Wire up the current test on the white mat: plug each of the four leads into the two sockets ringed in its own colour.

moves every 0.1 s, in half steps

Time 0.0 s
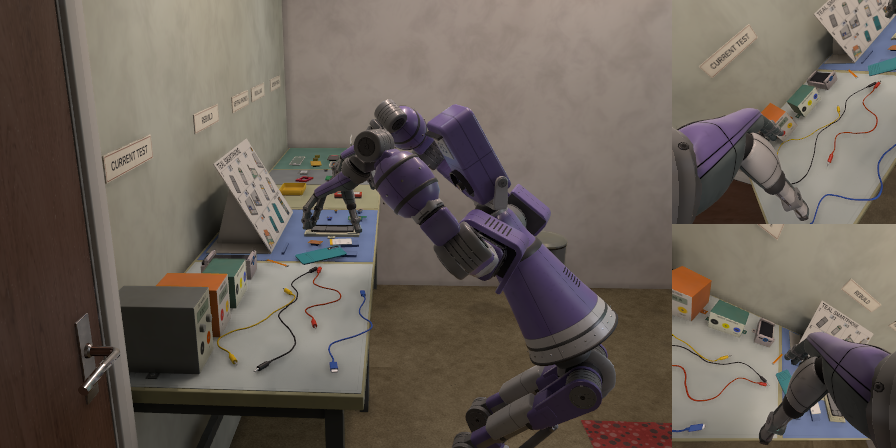C517 R511607702500600500409500542096t515488623i521606624m504606625r487607622e572593747 L498609609500600500591500458096t515512623i521394624m504394625r487393622e564612570

hold
R500496500 L500496500
R502484499e504482499 L502484499e502486499
R502468499e508466497 L502470499e502472499
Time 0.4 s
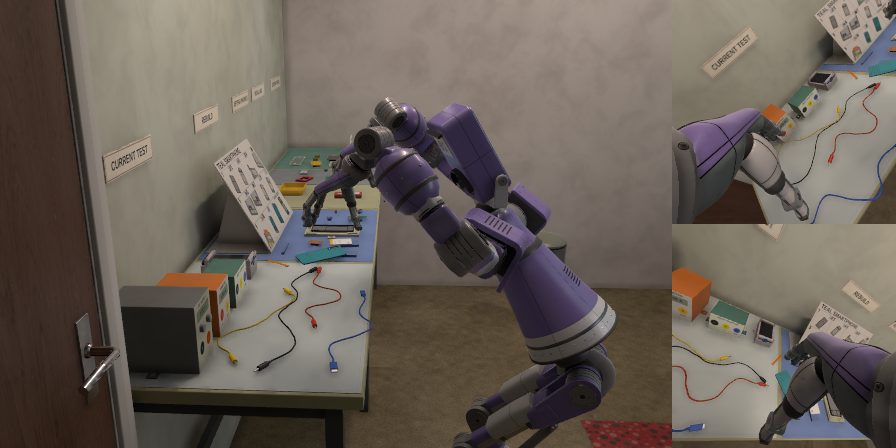C517 R511604701500600500409500542096t515488623i521606624m504606625r487607622e572591746 L498606609500600500591500458096t515512623i521394624m504394625r487393622e564610570

R503454500501500502500e509454496 L502456499501500502500e504458499
R503446500e511450492 L502446499e507446503
R502444499e512448489 L503442500e508442504
R500452500e509454491 L503452500e507450503
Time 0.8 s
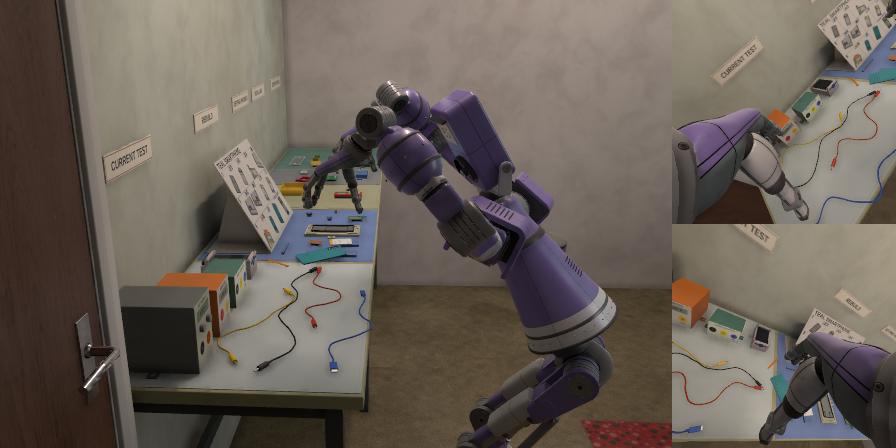C517 R512594701499600501409499542096t515488623i521606624m504606625r487607622e575581744 L498596609499600501591501458096t515512623i521394624m504394625r487393622e566600571

R500458500e507458495 L500458500e506454501
R500458500e508458497 L499458498e506454498
R500458497e508456497 L500458500e506456498
R502452499e510452493 L500454500e506450498
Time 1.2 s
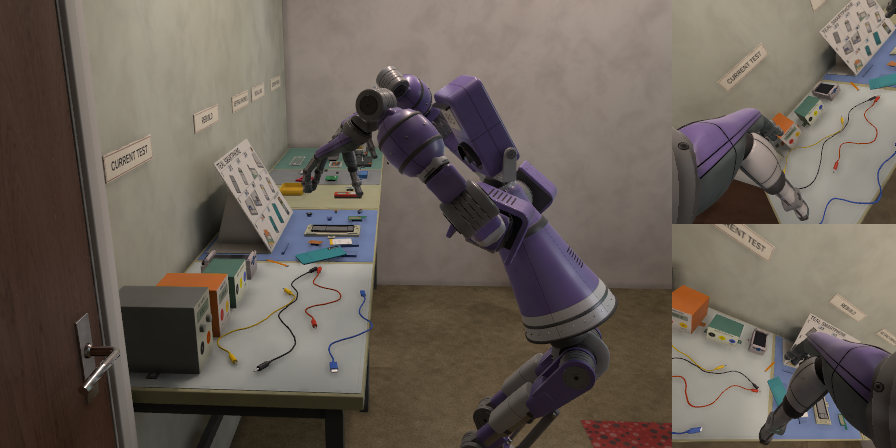C517 R512583701499600501409499542096t515488623i521606624m504606625r487607622e576571743 L498586608499600501591501458096t515512623i521394624m504394625r487393622e567589571

R500456500e509454496 L500456500e506450498
R498458501e509454496 L500458500e508450497
R498462501e510454498 L498462501e508452497
R496472501e508460501 L497472502e507458495
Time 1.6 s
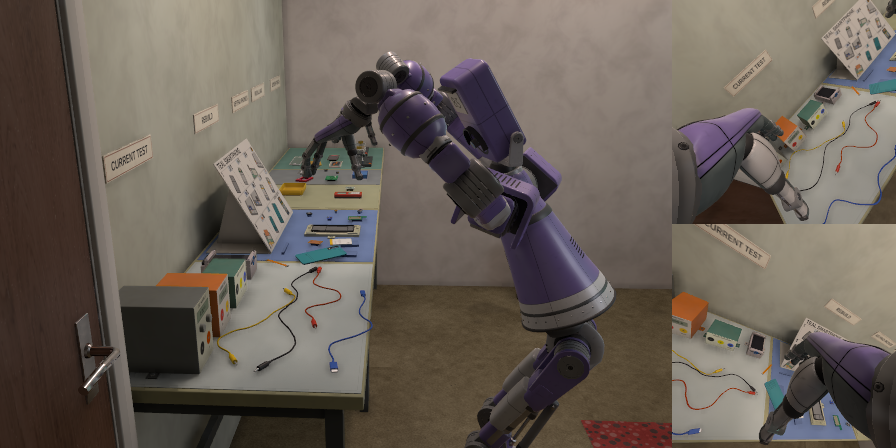C517 R512575701499600501409499542096t515488623i521606624m504606625r487607622e579561742 L498577609499600501591501458096t515512623i521394624m504394625r487393622e568579570

Re502476503 L496486501499500498500e504472495
R495500503499500498500 L496498501
R497506502
hold
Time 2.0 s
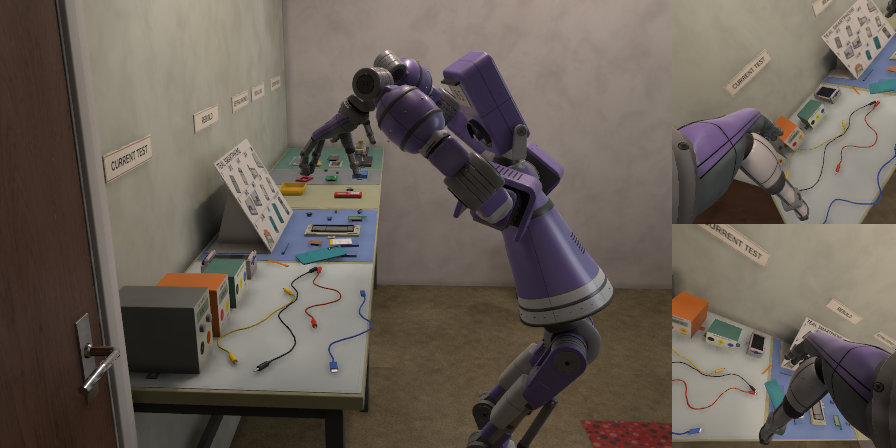C517 R511575702500600500409500542096t515488623i521606624m504606625r487607622e578559743 L497577609501600500591500458096t515512623i521394624m504394625r487393622e568575570

hold
hold
R500498500
B500502502
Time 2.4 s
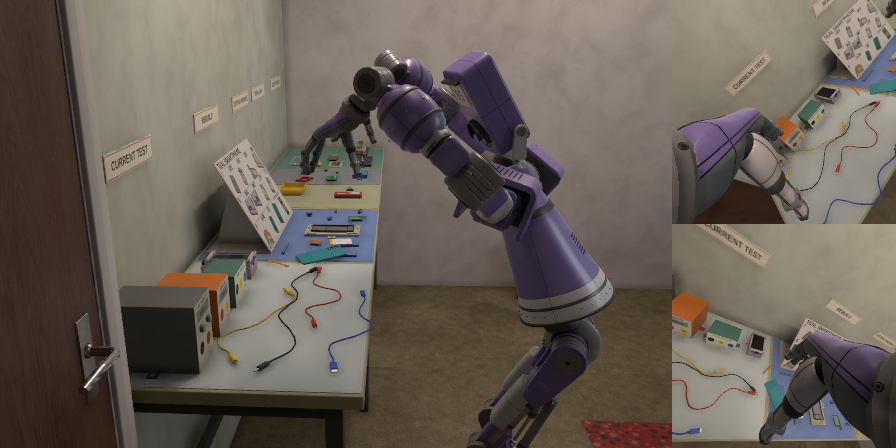C517 R511575702500600500409500542096t515488623i521606624m504606625r487607622e579559743 L498576609500600500591500458096t515512623i521394624m504394625r487393622e568575570

B501505504
L499500498 B502509506
B502512508
B502514511
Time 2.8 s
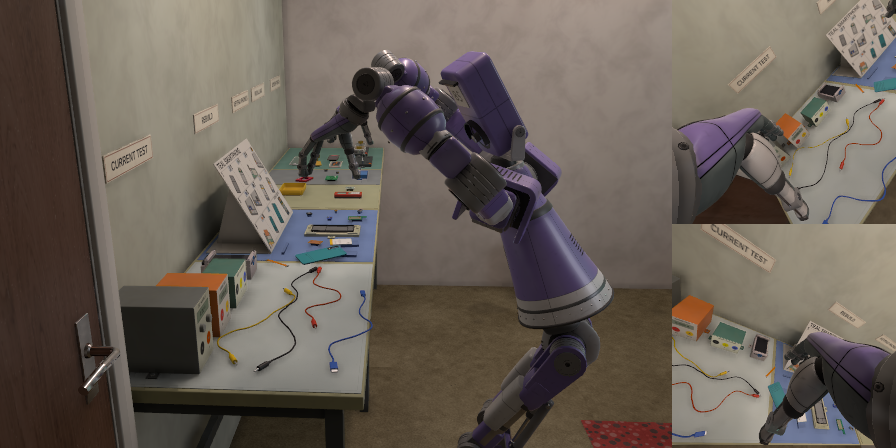C517 R508575696500600500408500540096t515488623i521606624m504606625r487607622e576559739 L496576603500600500591500460096t515512623i521394624m504394625r487393622e568575566

B502517513
B503520515
B503522516
B503524518
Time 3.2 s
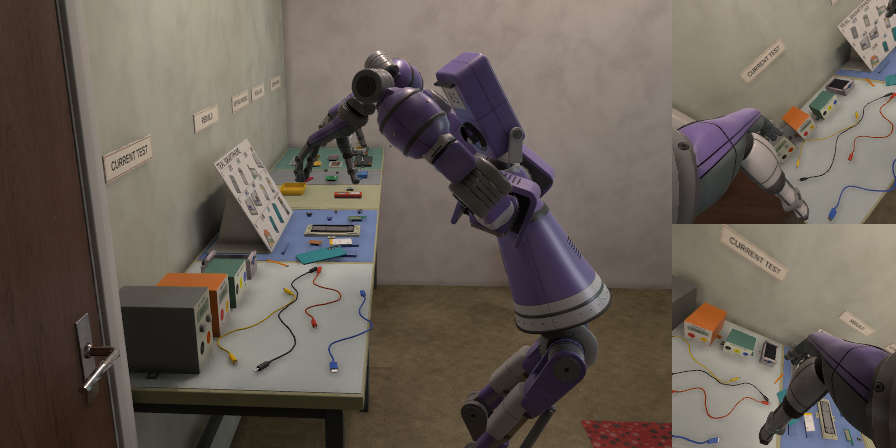C517 R503574683500600500407500536096t515488623i521606624m504606625r487607622e568559730 L495576590500600500593500464096t515512623i521394624m504394625r487393622e569575557

B504527520
B504529522
B505532524
B505533525
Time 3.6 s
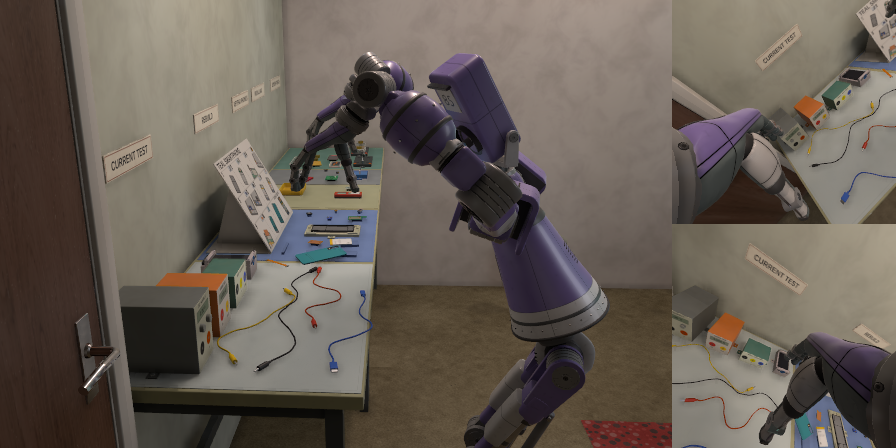C517 R496574667500600500405500530096t515488623i521606624m504606625r487607622e558559715 L494576573500600500595500469096t515512623i521394624m504394625r487393622e570575543

B505535526
B504536526
B505537527
B505538528
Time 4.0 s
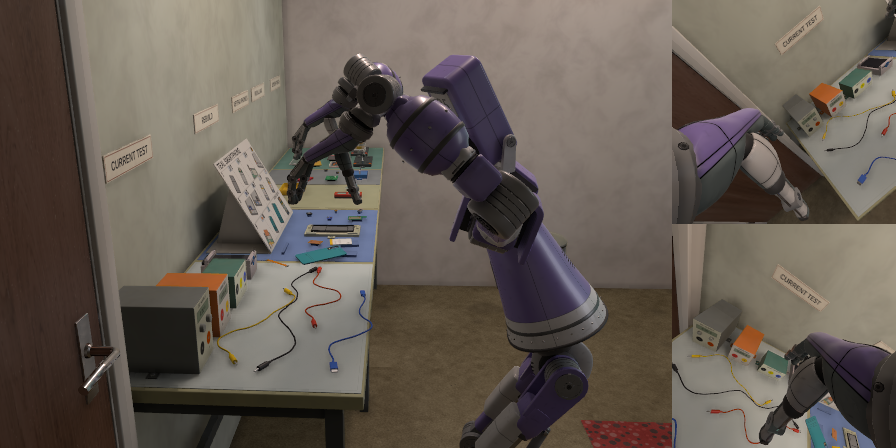C517 R489574640500600500402500522096t515488623i521606624m504606625r487607622e547559696 L495576546500600500598500478096t515512623i521394624m504394625r487393622e572575525

B505539530
B505540530
B505541531
B506541531
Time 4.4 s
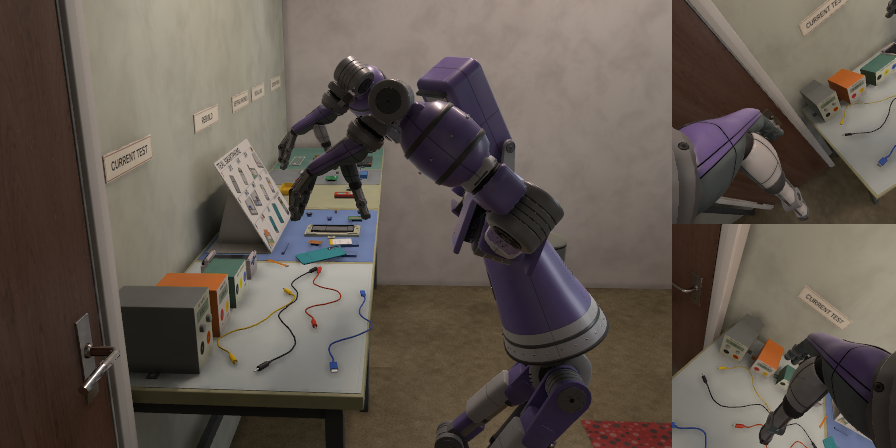C517 R483574613500600500401500513096t515488623i521606624m504606625r487607622e537559675 L498576520500600500599500487096t515512623i521394624m504394625r487393622e576575506

B506541531
L500500500 B505540530
B505541530
B505540529
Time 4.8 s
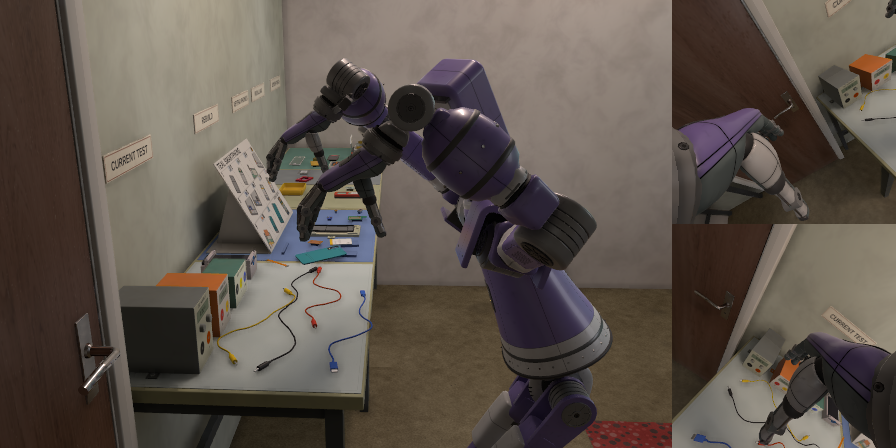C517 R480574585500600500400500504096t515488623i521606624m504606625r487607622e528559651 L503576494500600500600500496096t515512623i521394624m504394625r487393622e583575487

B505539529
B505538529
B505536527
B505535526
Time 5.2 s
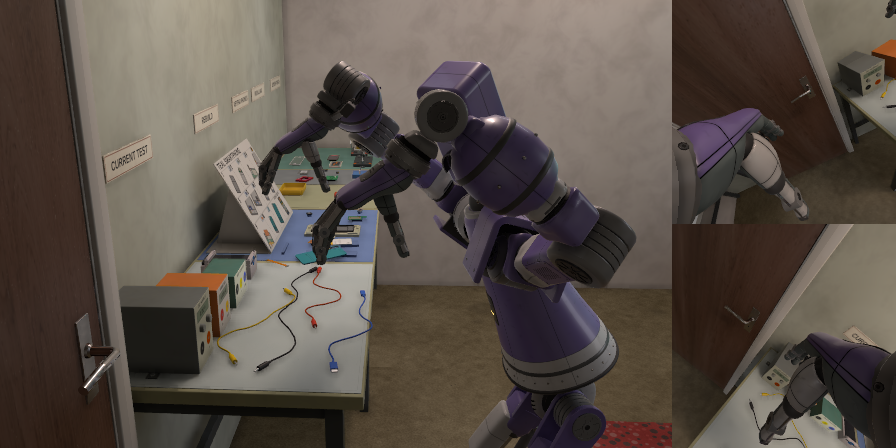C517 R479574559500600500400500496096t515488623i521606624m504606625r487607622e521559629 L510576471500600500600500504096t515512623i521394624m504394625r487393622e590575470

B505534525
B504531523
B504530522
B504527521
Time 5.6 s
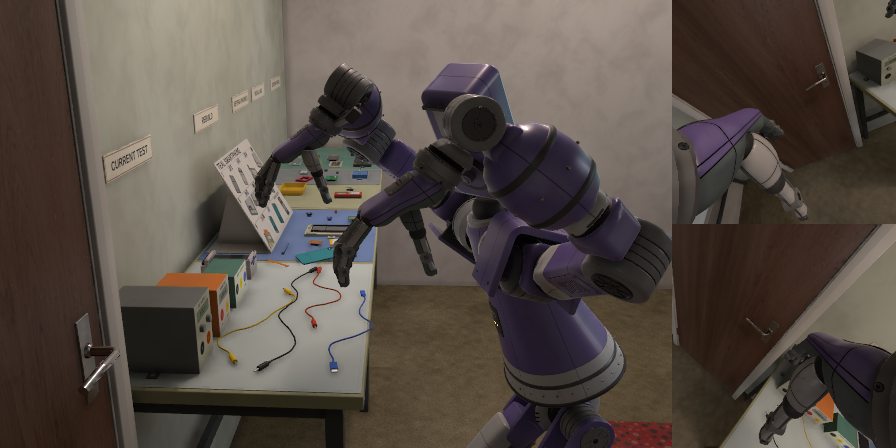C517 R480574540500600500401500490096t515488623i521606624m504606625r487607622e518559610 L516576453500600500600500510096t515512623i521394624m504394625r487393622e597575456

B504524519
B503523517
B503520514
B503518513
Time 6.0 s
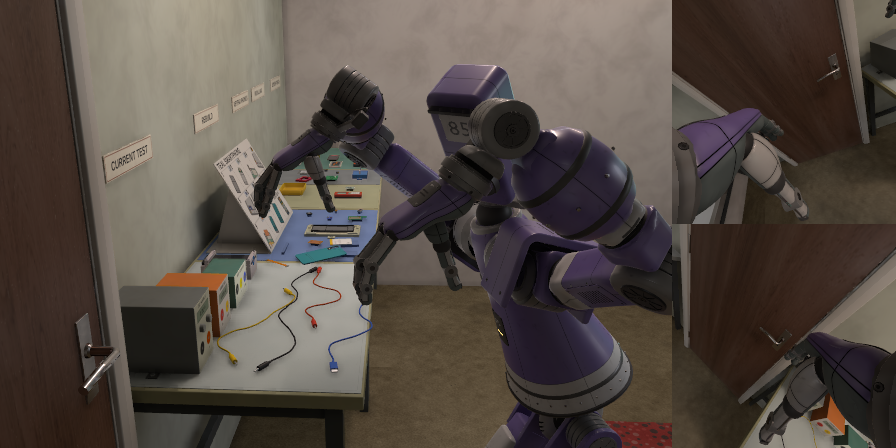C517 R482574523500600500401500484096t515488623i521606624m504606625r487607622e516559596 L523576438500600500599500515096t515512623i521394624m504394625r487393622e603575446

B502514511
B501512509
B501509507
B501506505
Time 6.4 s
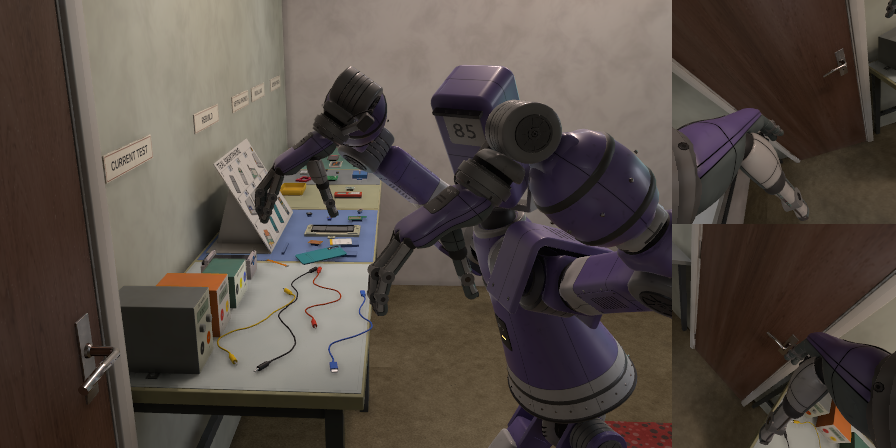C517 R484574515500600500402500482096t515488623i521606624m504606625r487607622e515559588 L526576432500600500598500518096t515512623i521394624m504394625r487393622e606575441

hold
hold
hold
hold
